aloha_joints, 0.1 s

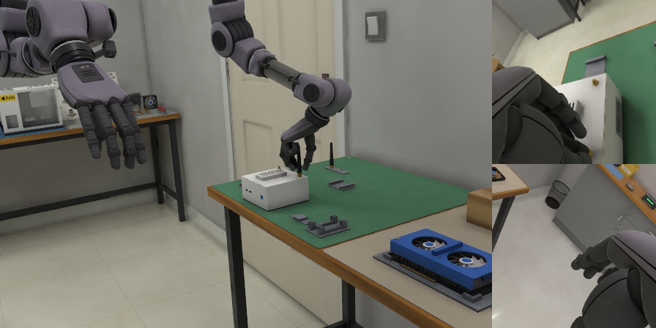R joints -14 8 119 5 -68 4, 400 -300 303, 0 0 -100, 100 0 0, 96, tips 15 -12 123, 26 105 124, 5 106 125, -16 106 122, -40 102 103. L joints -7 9 76 19 -105 -165, 194 336 101, -1 0 -100, 95 30 -1, 15, tips 14 -30 124, 22 -59 125, 5 -60 125, -12 -42 57, -28 -39 52. Torso joints 764. Base. Camera 1097 -656 475, -72 64 -26, 68 73 -7
[-0.125, 0.154, 1.328, 0.330, -1.836, -2.883, 0.16, 0.014, -0.030, 0.124, 0.022, -0.059, 0.125, 0.005, -0.060, 0.125, -0.012, -0.042, 0.057, -0.028, -0.039, 0.052, -0.247, 0.135, 2.077, 0.093, -1.181, 0.070, 1.00, 0.015, -0.012, 0.123, 0.026, 0.105, 0.124, 0.005, 0.106, 0.125, -0.016, 0.106, 0.122, -0.040, 0.102, 0.103, 0.764, 0.000, 0.000, 0.000]

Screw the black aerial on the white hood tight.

[-0.128, 0.169, 1.334, 0.381, -1.830, -2.826, 0.18, 0.015, -0.031, 0.124, 0.022, -0.062, 0.125, 0.005, -0.063, 0.126, -0.012, -0.041, 0.062, -0.027, -0.038, 0.057, -0.247, 0.134, 2.077, 0.092, -1.181, 0.070, 1.00, 0.015, -0.012, 0.123, 0.026, 0.105, 0.124, 0.005, 0.106, 0.125, -0.016, 0.106, 0.122, -0.040, 0.102, 0.103, 0.764, 0.000, 0.000, 0.000]
